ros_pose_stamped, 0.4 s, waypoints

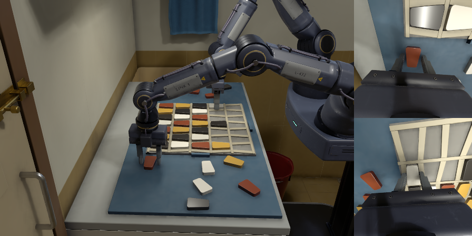R 444 -146 37, 0 0 -100, 1 100 0, 35. L 674 245 29, 0 0 -100, -100 6 0, 46. Base. Camera 533 1101 650, 5 -88 -48, -100 -5 -2
right_pose: {position: {x: 0.4444, y: -0.1457, z: 0.0372}, orientation: {x: 0.003, y: 1.000, z: -0.001, w: 0.001}}
right_gripper: {position: 0.0353}
left_pose: {position: {x: 0.6743, y: 0.2446, z: 0.0287}, orientation: {x: -0.687, y: 0.727, z: -0.001, w: 0.001}}
left_gripper: {position: 0.0460}
base: {forward: 0.0000, left: 0.0000, turn_left: 0.000}

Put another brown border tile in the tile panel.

right_pose: {position: {x: 0.4448, y: -0.1459, z: 0.0374}, orientation: {x: 0.003, y: 1.000, z: -0.001, w: 0.000}}
right_gripper: {position: 0.0498}
left_pose: {position: {x: 0.6752, y: 0.2442, z: 0.0304}, orientation: {x: -0.687, y: 0.726, z: 0.000, w: -0.001}}
left_gripper: {position: 0.0256}
